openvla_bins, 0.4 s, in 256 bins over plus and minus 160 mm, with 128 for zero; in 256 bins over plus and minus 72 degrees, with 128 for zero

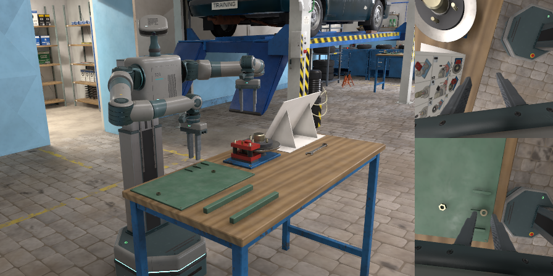R -60 86 1833, 3 96 26, -74 -16 65, 33. L 225 -160 2177, 3 96 26, -95 -5 31, 60. Base. Camera 621, -3 -96 -27

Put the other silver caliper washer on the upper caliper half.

129 145 132 128 128 128 66 128 128 128 128 128 128 120 128 128 128
